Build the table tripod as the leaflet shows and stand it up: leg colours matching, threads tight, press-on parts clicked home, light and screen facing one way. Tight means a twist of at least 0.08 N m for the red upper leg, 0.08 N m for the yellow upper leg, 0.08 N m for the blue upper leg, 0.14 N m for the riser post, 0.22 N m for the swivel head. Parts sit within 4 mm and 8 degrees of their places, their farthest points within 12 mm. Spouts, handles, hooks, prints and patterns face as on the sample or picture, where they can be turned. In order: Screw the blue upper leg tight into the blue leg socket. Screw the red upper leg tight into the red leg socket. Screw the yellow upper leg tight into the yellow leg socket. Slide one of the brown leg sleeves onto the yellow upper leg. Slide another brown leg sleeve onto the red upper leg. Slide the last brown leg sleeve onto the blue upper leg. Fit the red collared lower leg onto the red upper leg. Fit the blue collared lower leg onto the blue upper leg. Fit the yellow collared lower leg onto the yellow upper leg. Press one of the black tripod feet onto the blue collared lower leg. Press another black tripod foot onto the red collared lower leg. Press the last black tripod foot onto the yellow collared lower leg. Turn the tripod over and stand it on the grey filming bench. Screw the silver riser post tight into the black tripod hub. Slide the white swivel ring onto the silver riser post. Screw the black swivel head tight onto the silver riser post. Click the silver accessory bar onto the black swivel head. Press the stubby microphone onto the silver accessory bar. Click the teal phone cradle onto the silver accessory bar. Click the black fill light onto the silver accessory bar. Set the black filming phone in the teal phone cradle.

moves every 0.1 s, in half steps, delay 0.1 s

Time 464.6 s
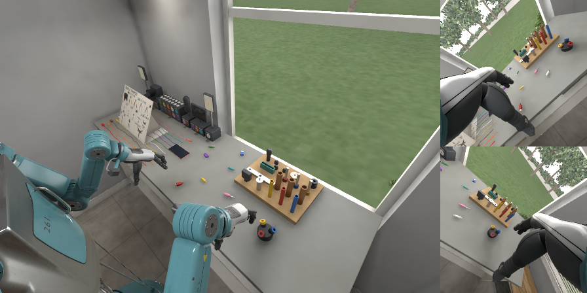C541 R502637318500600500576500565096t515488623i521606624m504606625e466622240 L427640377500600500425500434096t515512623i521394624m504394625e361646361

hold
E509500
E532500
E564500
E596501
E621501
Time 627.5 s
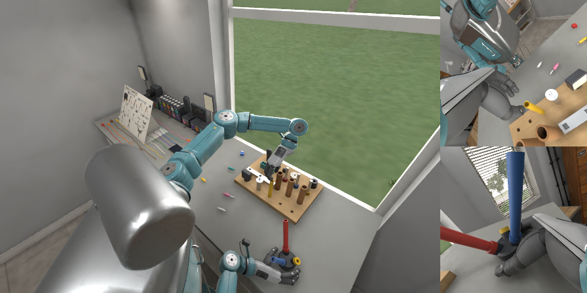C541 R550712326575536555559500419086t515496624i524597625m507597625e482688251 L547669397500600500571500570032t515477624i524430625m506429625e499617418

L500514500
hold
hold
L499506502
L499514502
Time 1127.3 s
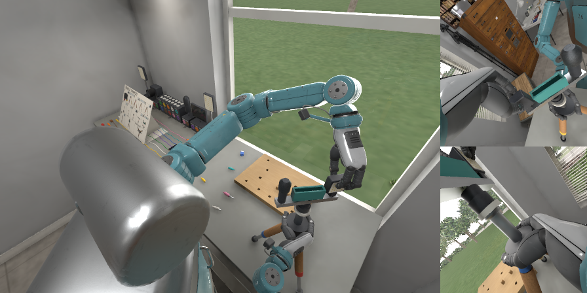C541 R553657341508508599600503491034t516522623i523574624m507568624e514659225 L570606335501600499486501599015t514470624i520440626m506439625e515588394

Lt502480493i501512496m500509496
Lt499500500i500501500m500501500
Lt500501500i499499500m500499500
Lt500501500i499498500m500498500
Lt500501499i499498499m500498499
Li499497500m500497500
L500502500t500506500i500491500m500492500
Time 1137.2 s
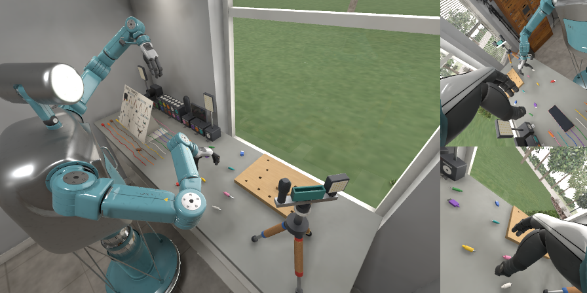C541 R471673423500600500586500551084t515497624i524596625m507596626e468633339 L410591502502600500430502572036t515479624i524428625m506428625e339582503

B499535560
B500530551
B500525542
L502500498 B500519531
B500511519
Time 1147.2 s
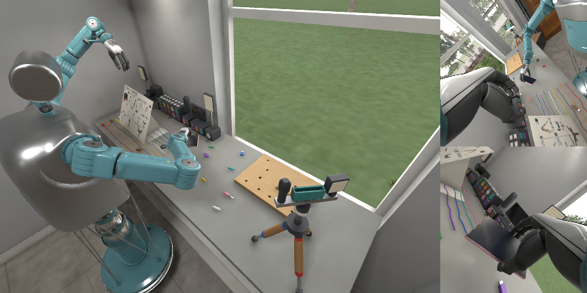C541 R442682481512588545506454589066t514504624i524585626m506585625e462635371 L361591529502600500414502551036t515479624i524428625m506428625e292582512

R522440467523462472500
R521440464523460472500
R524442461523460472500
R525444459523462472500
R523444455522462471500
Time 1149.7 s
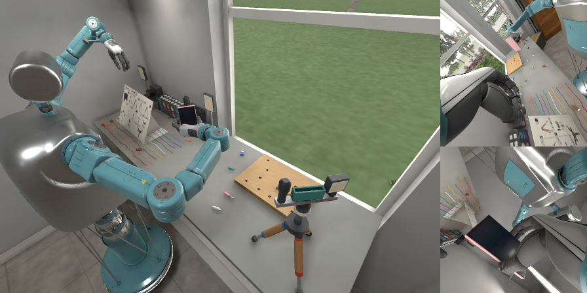C541 R459618432482504598402499482066t514504624i524585626m506585625e459613329 L361591529502600500414502551036t515479624i524428625m506428625e292582512

R498492499e500494500 L500494500e503502502
R498482499e498488499 L498482499e509500504
R498472499e497480501 L498472499e513492502
R498464499e499474502 L498464499e514482500
R500454500e499470502 L500454500e518474498
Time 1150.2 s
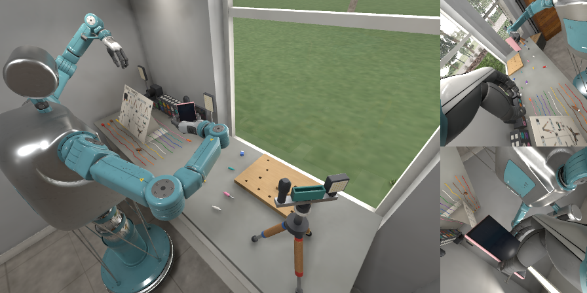C541 R459613432482504598402499482066t514504624i524585626m506585625e458611329 L361586529502600500414502551036t515479624i524428625m506428625e294581513

R500448500501500498500e498468503 L500448500e521468497
R500450500e498466503 L500450500e518464495
R500454500e498464503 L500454500e512462496
R500454500e498464503 L500454500e511460495
R500454500e498464503 L500456500e509460494
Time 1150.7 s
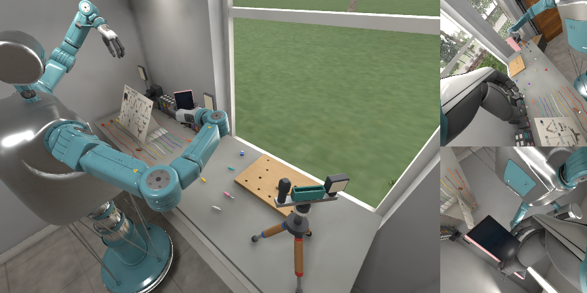C541 R459600432482504598402500482066t514504624i524585626m506585625e458602329 L361572529502600500414502551036t515479624i524428625m506428625e299572512

R500456500e498464503 L500456500e508460496
R500456500e498462503 L500458500e508462496
R500454500e498462503 L500454500e511458495
R499454502e498462503 L500454500e511458495
R499454502e498462503 L500454500e511458495
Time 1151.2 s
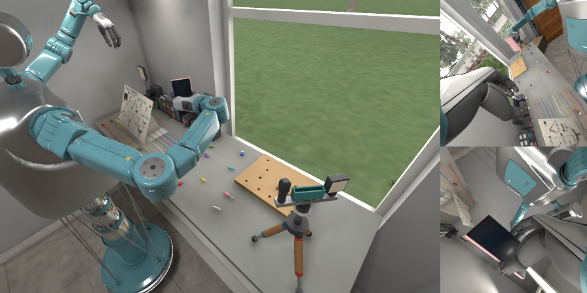C541 R459587432482504598402500482066t514504624i524585626m506585625e457592330 L361560529502600500414502551036t515479624i524428625m506428625e302561510

R500458500e499462502 L500458500e508460496
R500460500e499464502 L502462501e507464497
R500458500e498464503 L502460501e509462497
R500456500e498462503 L500456500e509460497
R500456500499500502500e498462503 L500458500e507460497
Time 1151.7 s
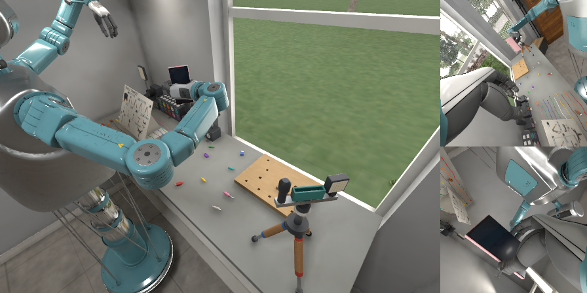C541 R459576432482504598402500482066t514504624i524585626m506585625e456582331 L361548529502600500414502551036t515479624i524428625m506428625e304550509

R500462500e498464503 L500462500e504462498
R500470500e498466503 L500470500e498466499
R500480500e499480502 L500480500e497478501
R500490500
hold
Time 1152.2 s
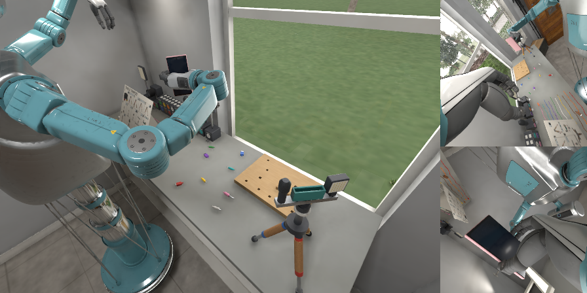C541 R459568432482504598402499482066t514504624i524585626m506585625e456573331 L361541529502600500414502551036t515479624i524428625m506428625e305541509

hold
L500498500
R500498500 L500498500
hold
B500496500
B499489499
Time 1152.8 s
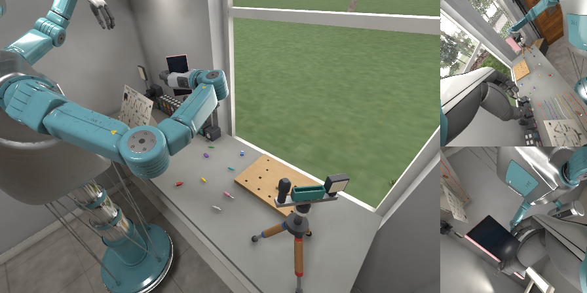C541 R459568432482504598402499482066t514504624i524585626m506585625e456573331 L361541529502600500414502551036t515479624i524428625m506428625e305541509

B499481498
B499473497
B499465496
B498459496
B497453495
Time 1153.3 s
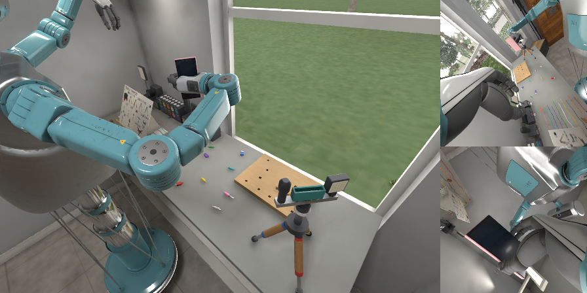C541 R470568422483504598402499483066t514504624i524585626m506585625e464573322 L373541519502600500415502552036t515479624i524428625m506428625e315541501

B497447494
B497442494
B497438494
B497435493
B497433493
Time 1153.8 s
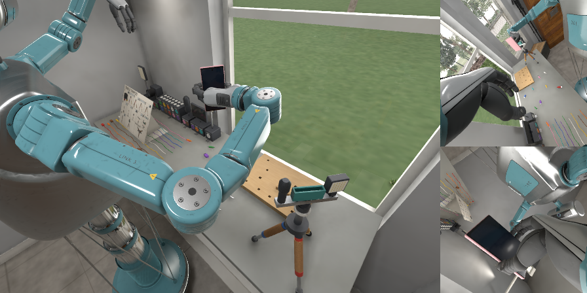C541 R494568397485504599401499485066t514504624i524585626m506585625e485573299 L399541497502600500416502554036t515479624i524428625m506428625e339541481

B497432493
B496432493
B496432493
B497433493
B497436494
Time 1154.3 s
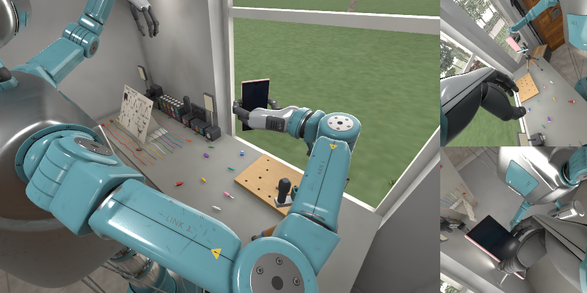C541 R522568366488504599401499488066t514504624i524585626m506585625e510573269 L430540469502600500418502557036t515479624i524428625m506428625e370541454

B497440494
B497445494
B497450495
B498455496
B498461496
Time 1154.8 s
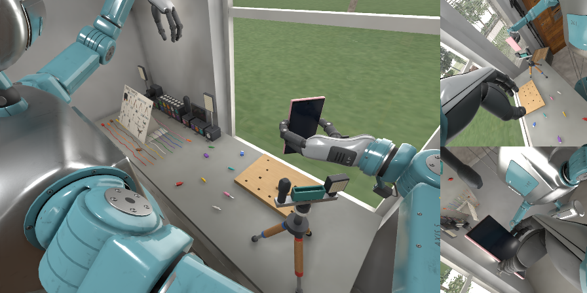C541 R543568343490504599401499490066t514504624i524585626m506585625e532573243 L453540447502600500419501558036t515479624i524428625m506428625e395540431

B499469496
B499477497
B499484499
B499492500
hold
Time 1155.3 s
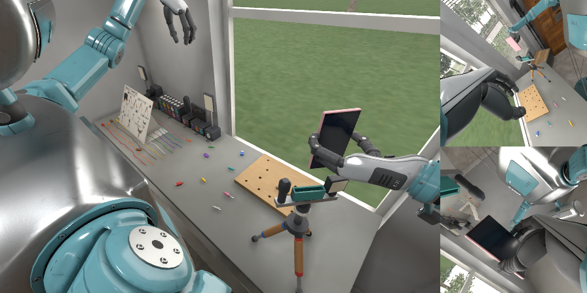C541 R555568329491504599400499491066t514504624i524585626m506585625e542573229 L466540434502600500419501559036t515479624i524428625m506428625e408540420

hold
hold
hold
hold
R498506499
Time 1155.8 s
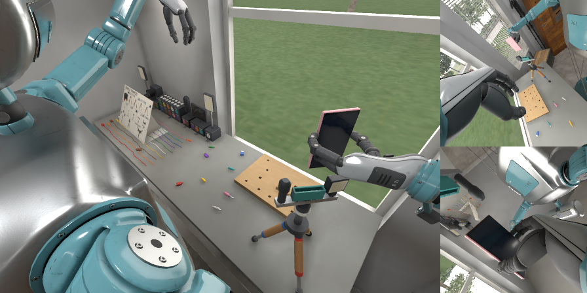C541 R554568329491504599400499491066t514504624i524585626m506585625e542573229 L466540435502600500419502559036t515479624i524428625m506428625e408540420

R495514502502502501500
R494524503504502500500
R491532504504504500500
R491540504504504500500
R492546502
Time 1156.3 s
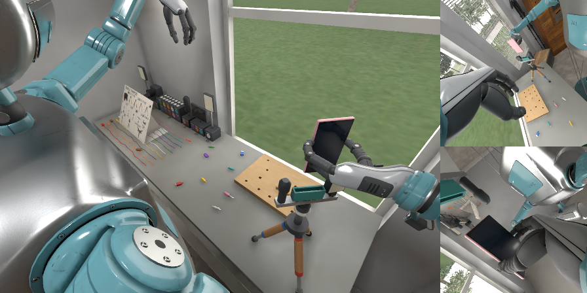C541 R553573330493502600400499493066t514504624i524585626m506585625e541575228 L466541435502600500419502559036t515479624i524428625m506428625e408540420

R495548502
R497548501
R500544500500500500500
R500538500
R500530500
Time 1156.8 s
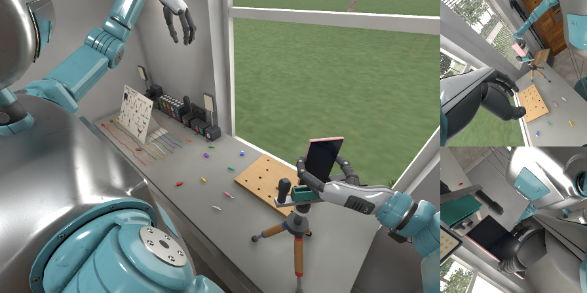C541 R552585330493501600400499493066t514504624i524585626m506585625e539579227 L466540435502600500419502559036t515479624i524428625m506428625e408540420

R500518500
R500508500
hold
hold
hold
R499500502502502501500
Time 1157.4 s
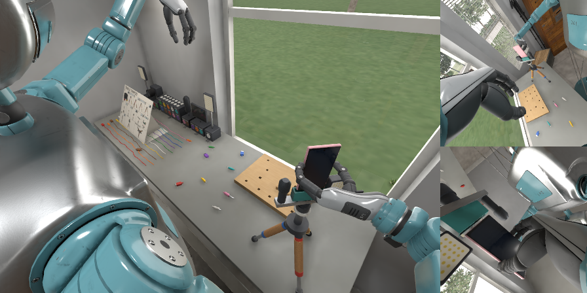C541 R552590330493501600400499493066t514504624i524585626m506585625e539581228 L466540435502600500419502559036t515479624i524428625m506428625e408540420

R499502502
R499504502
R499504502
R497506501
R498506499
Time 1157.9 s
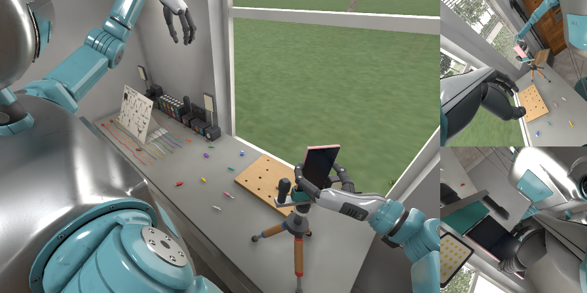C541 R552591331494500600400498494066t514504624i524585626m506585625e539581228 L466540435502600500419502559036t515479624i524428625m506428625e408540420

R500506500
R500504500
R500502500
hold
hold
R500504500
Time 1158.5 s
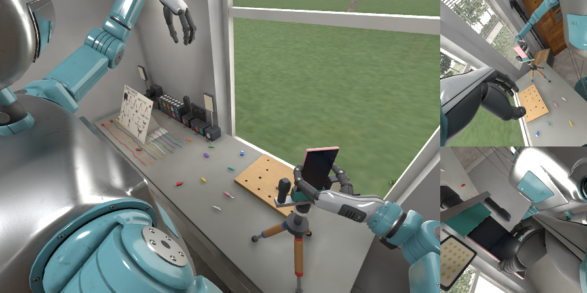C541 R552592331494500600400499494066t514504624i524585626m506585625e539582228 L466540435502600500419502559036t515479624i524428625m506428625e408540420

R500508500
R500512500
R500516500
R500520500
R500518500
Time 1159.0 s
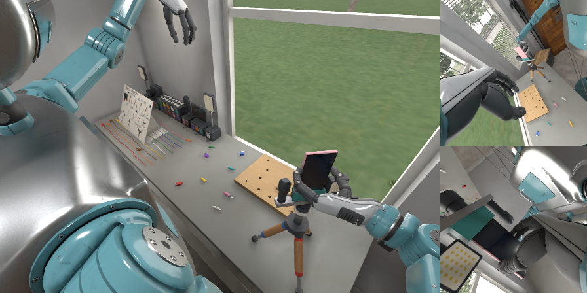C541 R552595331494500600400499494066t514504624i524585626m506585625e538583229 L466540435502600500419502559036t515479624i524428625m506428625e408540420

R500516500
R500512500
R498508499
R498504499
hold
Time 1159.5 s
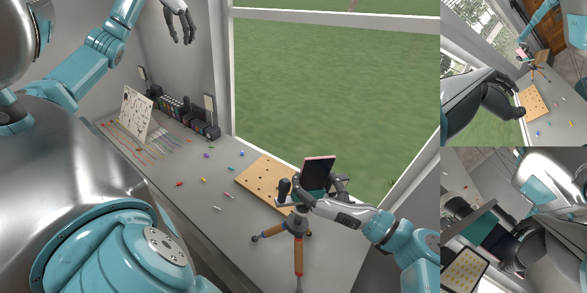C541 R552599331494500600400498494066t514504624i524585626m506585625e538585229 L466540435502600500419502559036t515479624i524428625m506428625e408540420

hold
Rt501510500i500495500m500495500
Rt501500500i500499500m500499500
Rt500499500i500501500m500501500
Rt500499500i500502500m500502500
Rt500499500i500503500m500502500
Rt500498500i500503500m500503500
Rt500497500i500506500m500506500
Rt500499500m500505500
Rt500501500
hold
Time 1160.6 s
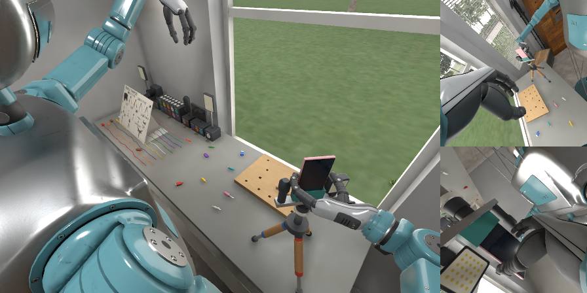C541 R552599331494500600400499494079t515499624i524592626m506592625e538585229 L466540435502600500419502559036t515479624i524428625m506428625e408540420

hold
R502500501
hold
R502500501
R503500499
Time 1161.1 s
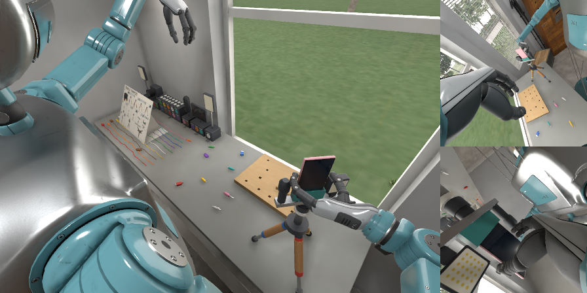C541 R552599331494500600400499494078t515500624i524593626m506593625e538585229 L466540435502600500419502559036t515479624i524428625m506428625e408540420

R502500496
R500500491
R500500482
R502498471
R502494462
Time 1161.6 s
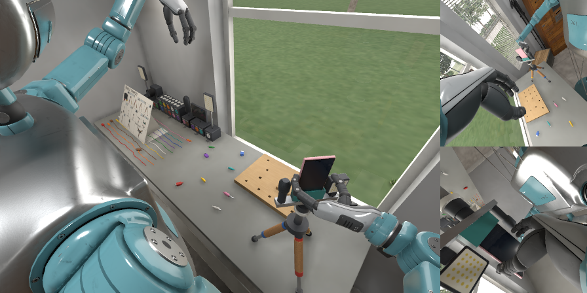C541 R552599329494500600400499494078t515500624i524593626m506593625e538584228 L466540435502600500419502559036t515479624i524428625m506428625e408540420

R503488452
R504484441
R504482437
R503480436
R504482446
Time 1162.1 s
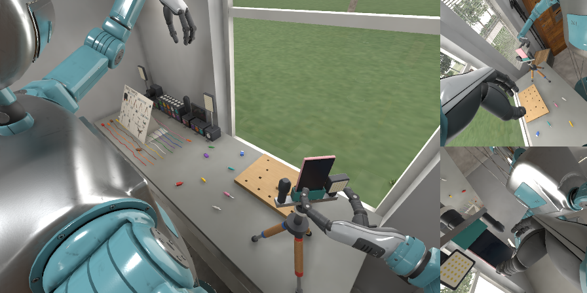C541 R553596317495500600400499495078t515500624i524593626m506593625e536574219 L466540435502600500419502559036t515479624i524428625m506428625e408540420

R503486461
R502492479
hold
R501500498
hold
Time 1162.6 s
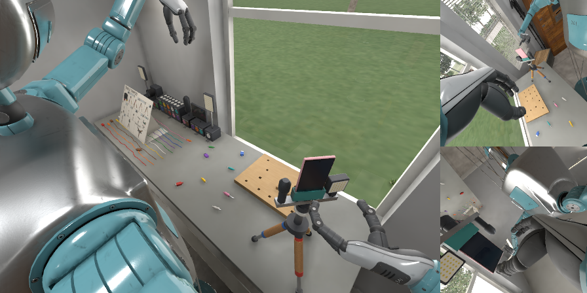C541 R554593306494500600400499494078t515500624i524593626m506593625e535564215 L466540435502600500419502559036t515479624i524428625m506428625e408540420

hold
hold
hold
hold
hold
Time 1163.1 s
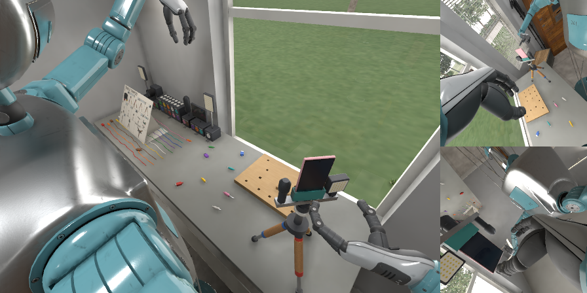C541 R554593306494500600400499494078t515500624i524593626m506593625e535564215 L466540435502600500419502559036t515479624i524428625m506428625e408540420

hold
hold
hold
hold
hold
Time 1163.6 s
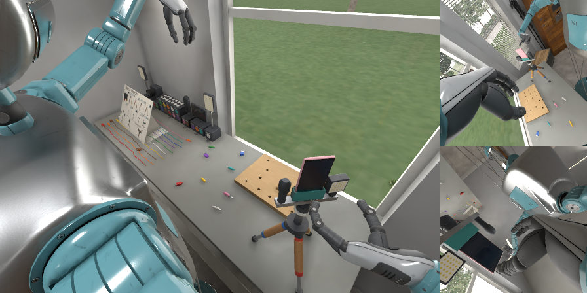C541 R554593306494500600400499494078t515500624i524593626m506593625e535564215 L466540435502600500419502559036t515479624i524428625m506428625e408540420

done
